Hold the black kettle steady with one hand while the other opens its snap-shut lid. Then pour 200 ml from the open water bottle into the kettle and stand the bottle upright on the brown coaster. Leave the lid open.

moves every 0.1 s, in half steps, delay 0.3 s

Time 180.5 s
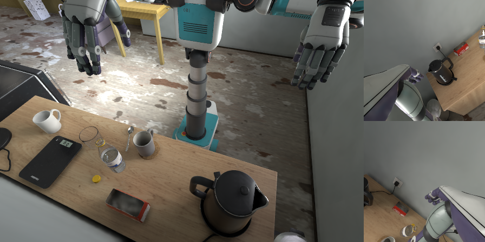C552 R462547331501600500463500407093t515490622i521603619m504605623r487605619l472601598e425533414 L572568341500600500537500593093t515510622i521397619m504395623r487394619l472399598e639560407

hold
R500504500 L500504500
R500516500e497508503 L500516500e497524497
R498534500e495516505 L500532500e496548491
R498546500e493530504 L500546500e493568487
R500548500e494536501 L500548500e493570487
R502544500e496536499 L500544500e493558489
R500538500e498534499 L500538502e496548493
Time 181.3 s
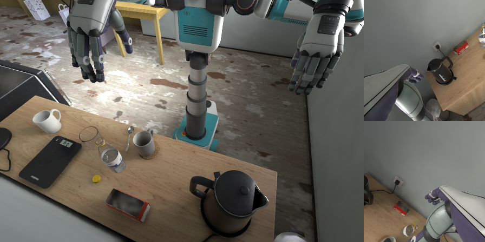C552 R462555331500600500463500407093t515490622i521603619m504605623r487605619l472601598e424537415 L572575341500600500537500593093t515510622i521397619m504395623r487394619l472399598e638570405

R500538502e496536499 L500540502e496552493
R500542502e496538499 L500544502e494556491
R500542500e495538497 L500542500e496554491
R499534502e496536499 L500536502e496546493
R499522504e498528499 L501524504e499530494
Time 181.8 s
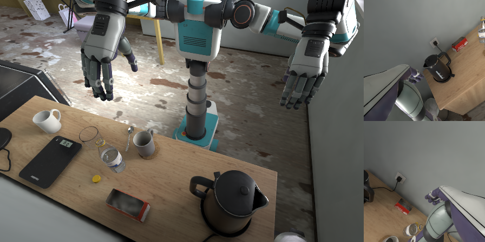C552 R462567331501600500463500407093t515490622i521603619m504605623r487605619l472601598e422547415 L572588341500600500537500593093t515510622i521397619m504395623r487394619l472399598e636587402

Re500512500 Le499514496
hold
hold
hold
hold
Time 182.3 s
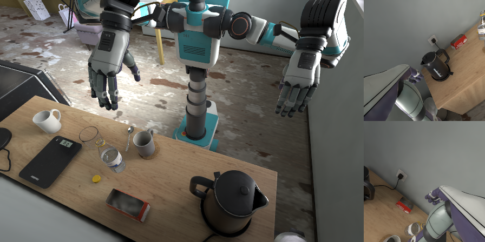C552 R462572331501600500463500407093t515490622i521603619m504605623r487605619l472601598e422553415 L572593341500600500537500593093t515510622i521397619m504395623r487394619l472399598e636594401

hold
Le491516490
Le480536476
Le471546468
Le469546469
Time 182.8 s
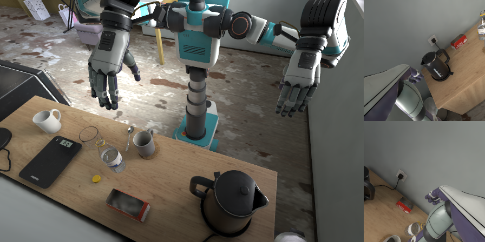C552 R462572331501600500463500407093t515490622i521603619m504605623r487605619l472601598e422553415 L572593341500600500537500593093t515510622i521397619m504395623r487394619l472399598e635595400

Le463546466
Le468536473
hold
hold
hold
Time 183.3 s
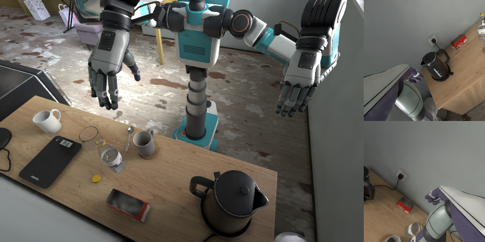C552 R462572331501600500463500407093t515490622i521603619m504605623r487605619l472601598e422553414 L572593341500600500537500593093t515510622i521397619m504395623r487394619l472399598e627607392

R500500502
R498500500
R499504502
R499510504498504499500 L500498502
R498526507497508497500
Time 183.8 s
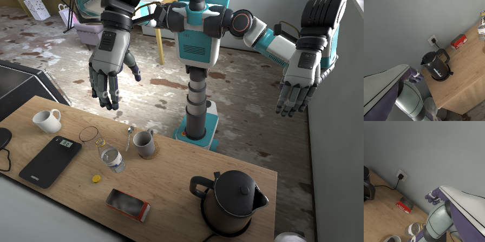C552 R462573331501600500463500407093t515490622i521603619m504605623r487605619l472601598e422553414 L572593341500600500537500593093t515510622i521397619m504395623r487394619l472399598e626607392

R495542512497510495500
R493560514494514493500
R492578518492520492500
R489590521491524490500
R487594524491526490500
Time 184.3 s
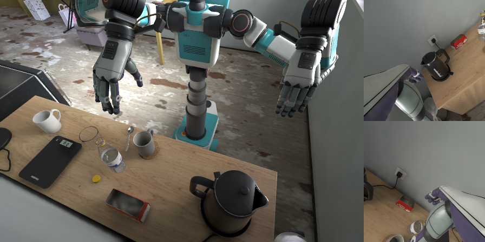C552 R461582333504600497455499411093t515490622i521603619m504605623r487605619l472601598e417558416 L572593341500600500537500593093t515510622i521397619m504395623r487394619l472399598e626607392

R488594526491526490500
R488596526491524490500
R486596526491524490500
R482594527493526487500
R482592527493526487500
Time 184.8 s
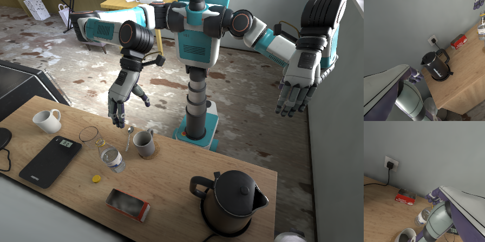C552 R458608339512598486435497424093t515490622i521603619m504605623r487605619l472601598e408572420 L572593341500600500537500593093t515510622i521397619m504395623r487394619l472399598e626607392

R482592525491524490500
R484584525492522492500
R487568522494518493500
R490550519495514495500
R492532510497510497500
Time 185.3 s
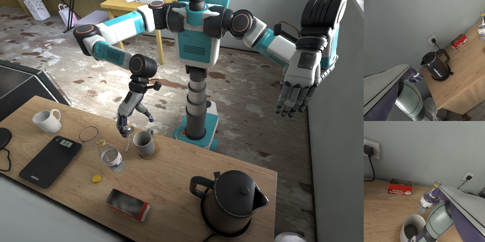C552 R454634345517595475419499441093t515490622i521603619m504605623r487605619l472601598e403587425 L572593341500600500537500593093t515510622i521397619m504395623r487394619l472399598e626607392

R495520503500504498500 L500500498
R498508500
L500498502
hold
R502498500
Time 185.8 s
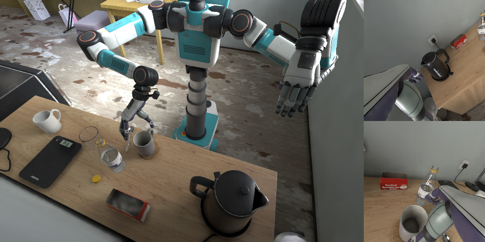C552 R452642348518594471415500448093t515490622i521603619m504605623r487605619l472601598e402593428 L572593342500600500537500593093t515510622i521397619m504395623r487394619l472399598e626607392

R502502501
R502508500
R503518495
R506530490 L500500500
R508540490
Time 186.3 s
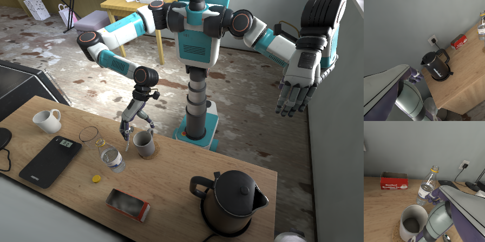C552 R452643348518594471415500448093t515490622i521603619m504605623r487605619l472601598e402593427 L572593342500600500537500593093t515510622i521397619m504395623r487394619l472399598e626607392

R508542490
R506536490
R505526495
R501512496
R500504500
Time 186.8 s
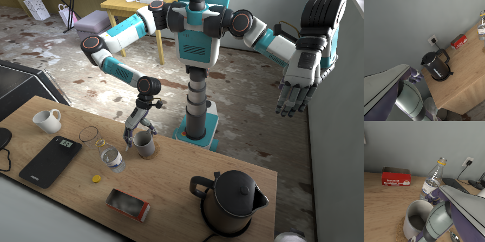C552 R454653345518594471415500448093t515490622i521603619m504605623r487605619l472601598e405598425 L572593341500600500537500593093t515510622i521397619m504395623r487394619l472399598e626607392

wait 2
Rt500503500i500497501m500497500r500497500l500498501
Rt500505500i500496501m500495500r500495500l500497502
Rm500495500
Rt500505500i500497501m500495500r500496500
Rt500504500i500499500m500495500r500496500l500497501
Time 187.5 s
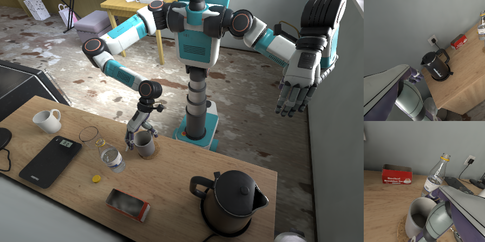C552 R454655345518594471415500448093t515492622i521602619m504604623r487604620l472601599e405599425 L572593341500600500537500593093t515510622i521397619m504395623r487394619l472399598e626607392

Rt500505500m500495500r500495500l500497502
Rt500505500i500504499m500495500r500496500
Rt500505500m500495500r500496500l500501500
Rt500504500m500495500r500496500l500499501
Rt500504500m500495500r500496500l501497502
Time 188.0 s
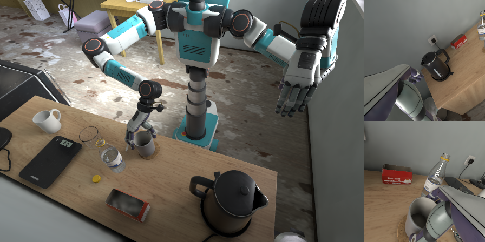C552 R454655345518594471415500448083t515500622i521600620m504595623r488596620l472596601e405599425 L572593341500600500537500593093t515510622i521397619m504395623r487394619l472399598e626607392

Rt500499500m500499500r500496500
Rt500510500i500495502m500497500r500501500
Rt501523499i500488503m500493500
Rt502535496i499483504m500490500
Rm500489500
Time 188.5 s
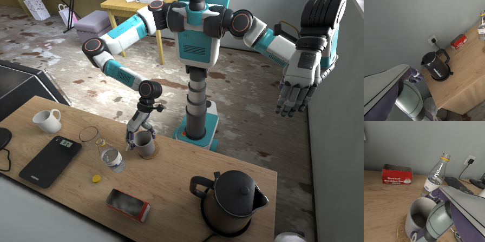C552 R454655345518594471415500448080t515502622i521602619m504592623r488591620l472593603e405599425 L572593341500600500537500593093t515510622i521397619m504395623r487394619l472399598e626607392

Rt502534495i499486503m500487499r500499500l500499501
R500500500t502534494
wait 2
R500492500
R497484505
R487482522
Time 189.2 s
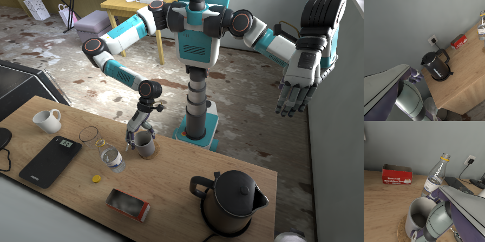C552 R454655345518594471415500448075t515505623i521598621m504591623r488592620l472592603e405599425 L572593341500600500537500593093t515510622i521397619m504395623r487394619l472399598e626607392

R477486541
R468490553
R466494560
R467498558
R472500551
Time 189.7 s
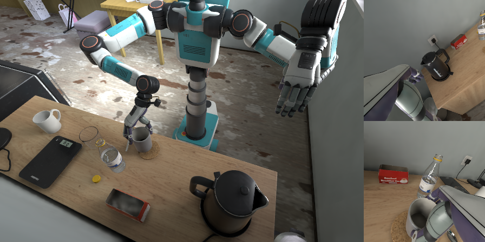C552 R450652352518594471415500448074t515506623i521597621m504592623r488592620l472592603e400597431 L572593341500600500537500593093t515510622i521397619m504395623r487394619l472399598e626607392

R482504534
R492510517t501533494i500488502m501485499
R498506507
hold
hold
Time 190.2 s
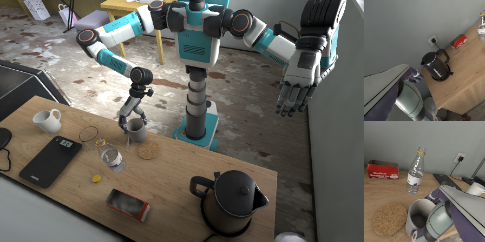C552 R443654363518594471415500448074t515506623i521597621m503592623r488592620l472592603e393597442 L572593341500600500537500593093t515510622i521397619m504395623r487394619l472398598e626607392

hold
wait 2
R500498500501500498500
R500498500503500495500
R498498500505500495500
R500498500505500495500
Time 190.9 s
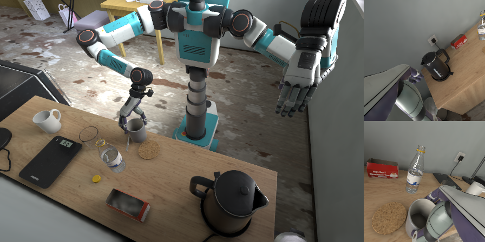C552 R443654364518594471415501448074t514506623i521597621m504592623r488592620l472592603e393597443 L572593341500600500537500593093t515510622i521397619m504395623r487394619l472398598e626607392

R503498495
R508498490
R513498484
R515498480
R517498479
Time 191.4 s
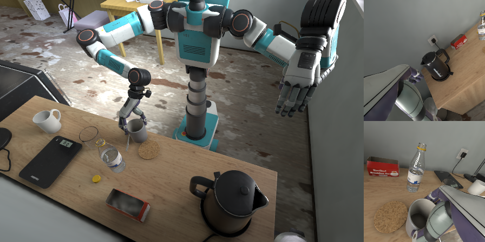C552 R444654362522594474415505448074t514506623i521597621m504592623r488592620l472592603e394597442 L572593341500600500537500593093t515510622i521397619m504395623r487394619l472399598e626607392

R517498479i500489502
R517498477
R515498478
R513498484
R510498489
